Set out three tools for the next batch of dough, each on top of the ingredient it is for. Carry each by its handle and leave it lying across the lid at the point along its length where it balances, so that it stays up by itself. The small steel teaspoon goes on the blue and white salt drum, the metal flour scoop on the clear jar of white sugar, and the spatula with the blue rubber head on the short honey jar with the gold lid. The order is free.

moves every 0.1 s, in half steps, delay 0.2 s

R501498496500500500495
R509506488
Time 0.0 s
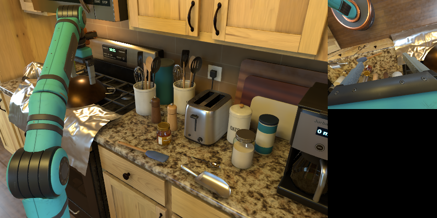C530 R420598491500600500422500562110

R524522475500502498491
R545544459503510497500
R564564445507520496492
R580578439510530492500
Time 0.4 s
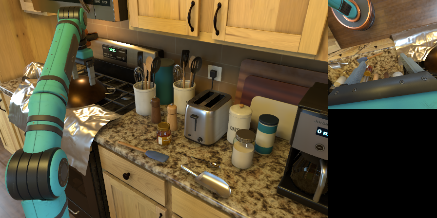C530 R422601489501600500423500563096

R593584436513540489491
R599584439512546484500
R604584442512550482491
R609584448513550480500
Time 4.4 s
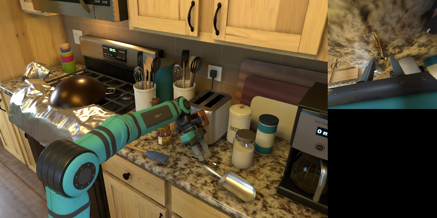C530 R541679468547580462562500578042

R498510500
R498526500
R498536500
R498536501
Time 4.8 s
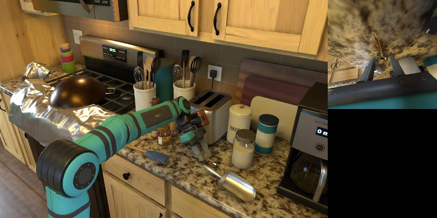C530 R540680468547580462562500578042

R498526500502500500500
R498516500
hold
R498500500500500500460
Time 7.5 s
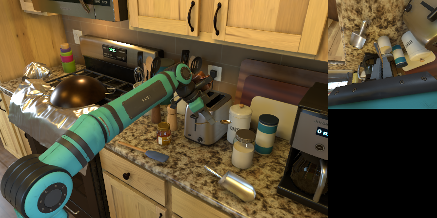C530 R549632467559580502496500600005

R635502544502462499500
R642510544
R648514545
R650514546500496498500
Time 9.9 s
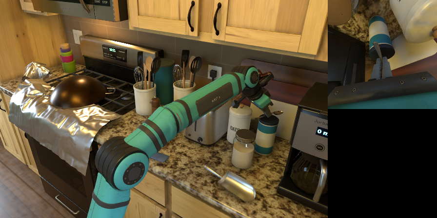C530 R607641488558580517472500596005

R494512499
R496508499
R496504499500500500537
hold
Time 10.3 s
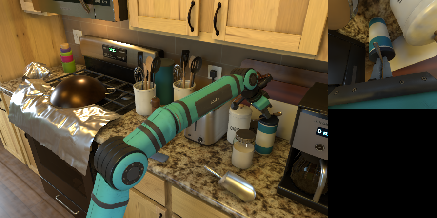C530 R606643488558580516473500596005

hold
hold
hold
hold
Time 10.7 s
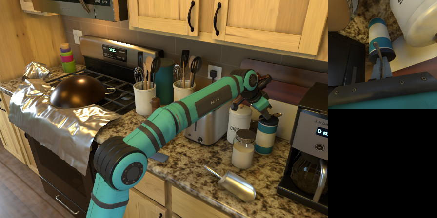C530 R606644488558580516473500596017

hold
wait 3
R485478492
R467462484500502500500
R438452469500508498500
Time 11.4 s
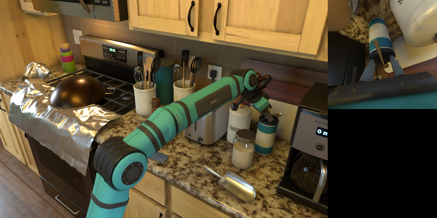C530 R606643488558580516473500596042

R415458453500518498500
R400474444500532498500
R396490436500542498500
R396506434500550498500
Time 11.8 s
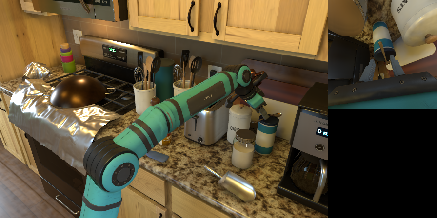C530 R596637482560579513480500598042

R396516434500552498500
R396522434498554500500
R396526434498552500500
R398532435498554500500
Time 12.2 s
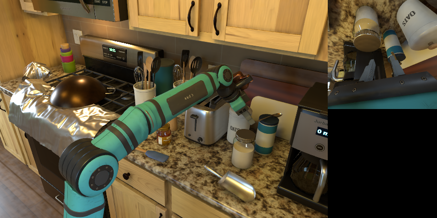C530 R580639473562579497506499600042

R400538435498554500500
R402546436499554498500
R404554438498554500500
R409562440498554500500
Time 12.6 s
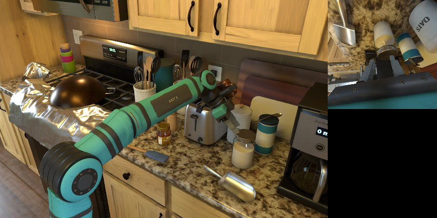C530 R565645463559578480533500594042

R414570445500552500500
R424578449498552500500
R432584455498548500500
R447588465498540500500
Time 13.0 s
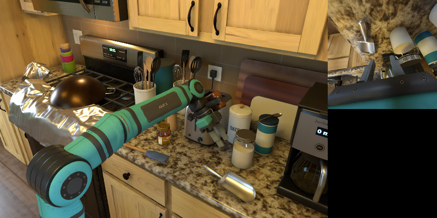C530 R552655454552578464557499582042

R459588474500530500500
R472578481
R480564487
R490540491500504502500
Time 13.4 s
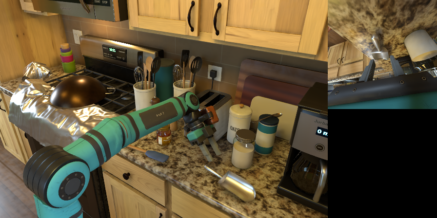C530 R545668450545577455571499570042

hold
R499506498
hold
hold
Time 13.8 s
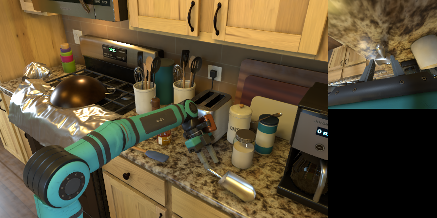C530 R544674449544577454572500569042

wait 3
R500498498
hold
hold
R500514498
R500530500
R500546500
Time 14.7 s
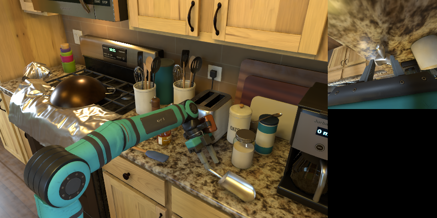C530 R544674449544577454572500569042

R500552500
R500546498
R500536498
hold
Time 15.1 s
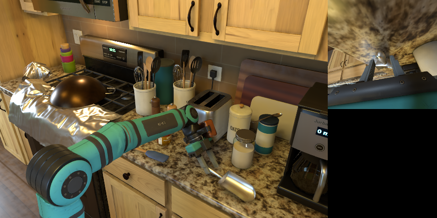C530 R545681449544577454572500569042

hold
R498502500
R498500500500500498460
R498498500500500498460
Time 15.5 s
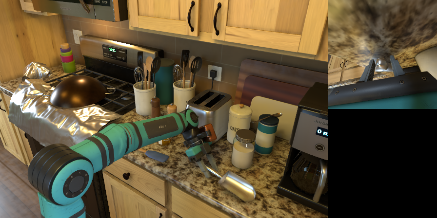C530 R545684449544577454572500569042

R499498498500500500470
hold
hold
hold
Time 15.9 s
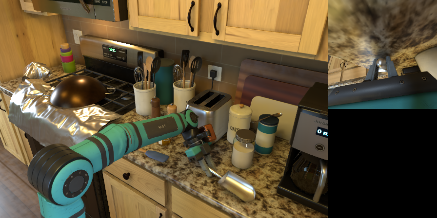C530 R545684449544577454572500569022

R497476497
R495450497500498500500
R492418498500490498500
R494396501500480498500
R497386505500468498500
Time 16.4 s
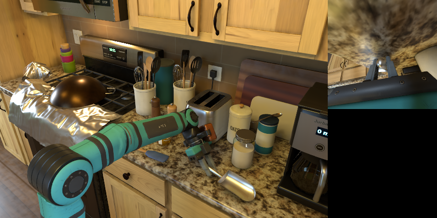C530 R544681449544578454572500569022

R499380512500458498500
R504380517500454500500
R508380527498450500500
R514384536498450500500
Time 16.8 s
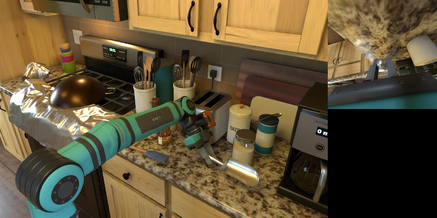C530 R544664450551578462560500580022

R522390546500450498500
R536410558500452498500
R548432565500454498500
R556464567500462498500
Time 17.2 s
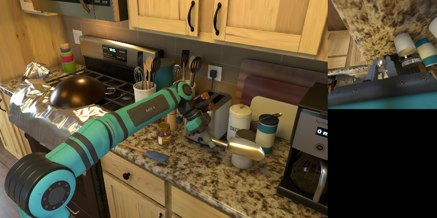C530 R546647456558578476537500593022

R559488563500470498500
R552504551
R542510541
R527510525
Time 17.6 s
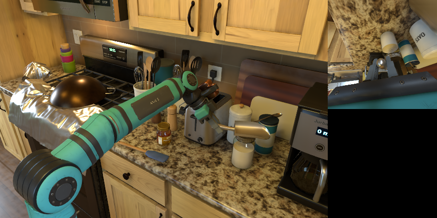C530 R555642466562578488518500598022

hold
hold
R500498500
hold
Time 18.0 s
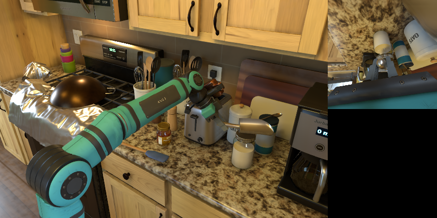C530 R559644470563577490516500599022

hold
R498506500
R498512500
R498516500
R500516500
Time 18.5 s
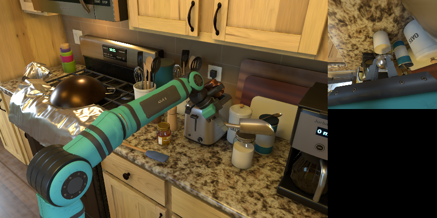C530 R559645470563577490516500599022

hold
R499506498500498500520
R499500498
hold
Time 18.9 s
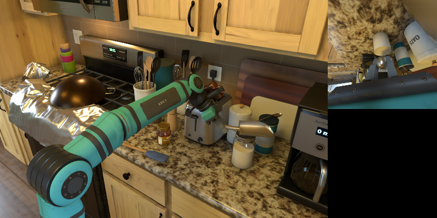C530 R560647470563577490516500599023

hold
hold
hold
R490474500
R480450499
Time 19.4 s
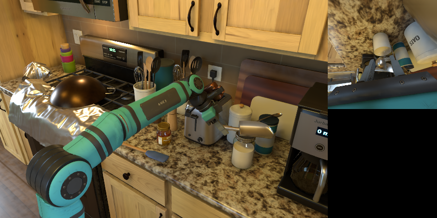C530 R559647470563577491515500599042

R462424505500490500500
R446412510500476500500
R438420518500462500500
R436436520500454500500
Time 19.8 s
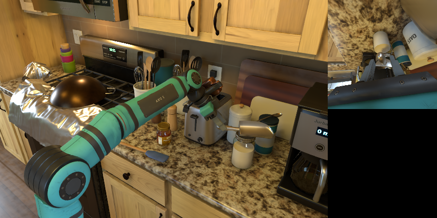C530 R555639471563577493511500599042

R439456525500448500500
R438472528500446500500
R437484530500444500500
R435494530500446500500
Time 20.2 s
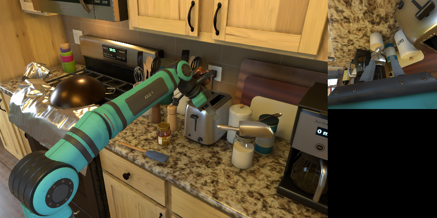C530 R546630475563577509486500599042

R435500530500446502500
R435506530500446502500
R433510529501444502500
R434514528501444502500
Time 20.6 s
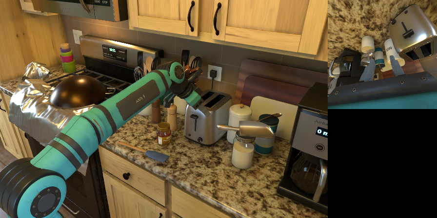C530 R536630480558578525459501591042

R434518526502444500500
R435520524500444500500
R435524524500444500500
R435524522500444502500
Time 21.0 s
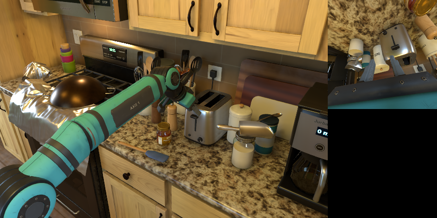C530 R527633484548578541434501575042

R434526519500446502500
R434526519500446502500
R434530519500446502500
R434530517500444502500
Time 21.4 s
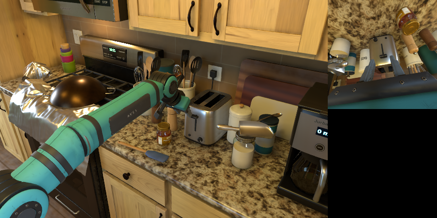C530 R517637487534578552416501554042

R437532516500444502500
R437532514500444500500
R438532512500444500500
R436534511500444500500
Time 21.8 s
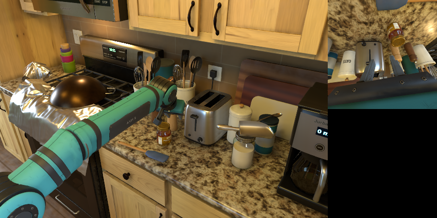C530 R507642490517579559404501527042

R436536510500444502500
R438536510500444502500
R438536510500446502500
R438536508500446500500
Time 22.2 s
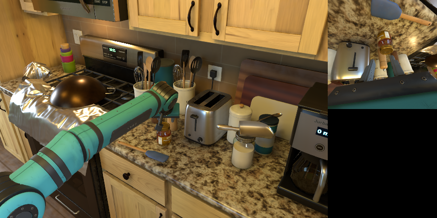C530 R498648492499579561400501498042

R438538508500446500500
R439538506500444500500
R441540507500444502500
R441540507500444502500
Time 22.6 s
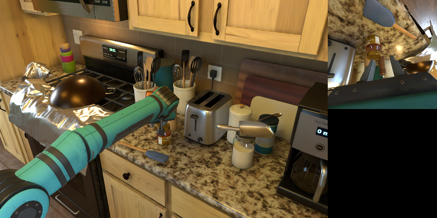C530 R489654494483579559405501470042

R439538504500444502500
R439538504498444500500
R442540503498444500500
R444540503498446500500
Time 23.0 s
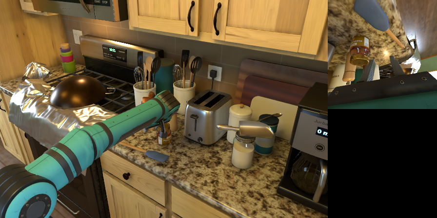C530 R480660495466579551417500444042

R444542503500446500500
R441546505500450500500
R437552506500456500500
R437558506500466502500
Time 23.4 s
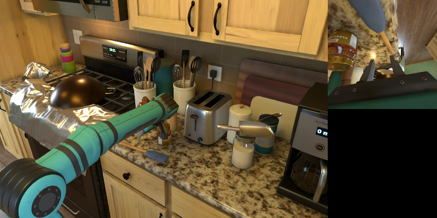C530 R471667496454580539436501423042

R445556507500478502500
R457550506
R472534504
hold
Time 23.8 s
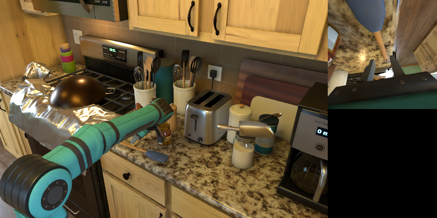C530 R463676497448580531448500414042

hold
hold
hold
R500508498
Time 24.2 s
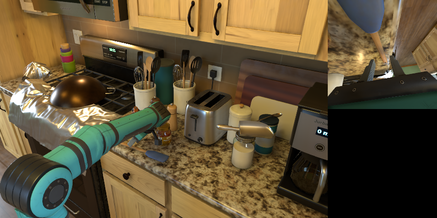C530 R461678497448579531449500414042

R501520496500498498500
R501530496
R499534496
R499530496
R499524496
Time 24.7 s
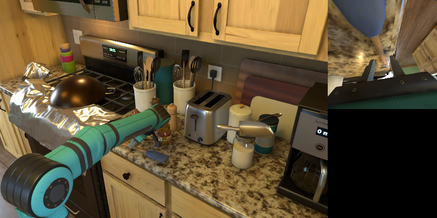C530 R461682497448580531450500414042

hold
hold
hold
R500498498500500500460
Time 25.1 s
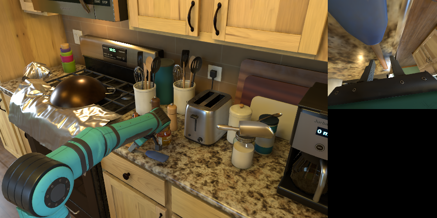C530 R461685497448580531450500414042

R500498500500500500460
R500498500500500500468
hold
R499498498
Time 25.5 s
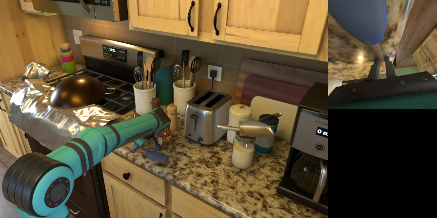C530 R461685497448580531450500414016

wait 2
R500476498
R504452499500502500500
R510418502500508500500
R519396508500516500500
R530382521500526500500
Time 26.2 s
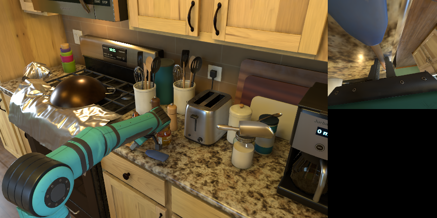C530 R461682497448580531449500414016

R543378535500536500500
R561388554500542502500
R574404571500544500500
R581428583502544500500
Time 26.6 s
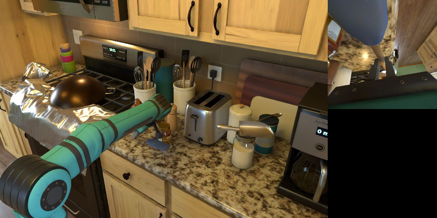C530 R466665500453580537438500421016

R582452589502540500500
R572478585502534500500
R560498576502526500500
R543514562
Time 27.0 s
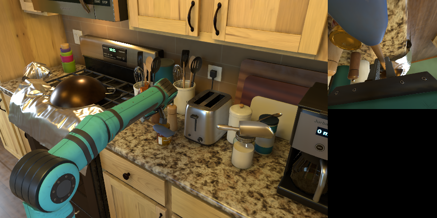C530 R478654513462580546422499437016

R528520546
R516516528
R507510514
hold
